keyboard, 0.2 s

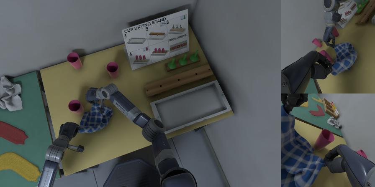R -283 1280 366, -3 100 0, -98 -3 17, 0, tips 16 49 121, 24 55 126, 6 54 125, -10 43 56, -22 42 51. L -355 1206 176, 1 100 9, -8 9 -99, 0, tips 19 -47 122, 25 -57 126, 5 -47 122, -10 -43 56, -22 -42 51. Base. Camera 2173, 0 95 31, 100 0 0

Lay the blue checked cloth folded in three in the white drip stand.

R> d11 r12 s1 i1 e4 j1 thumb -1 -4 3 index 1 1 1 middle 0 2 1 L> d1 r8 w4 i1 q1 thumb 1 -6 -5 index -1 4 -3 middle -1 3 -2
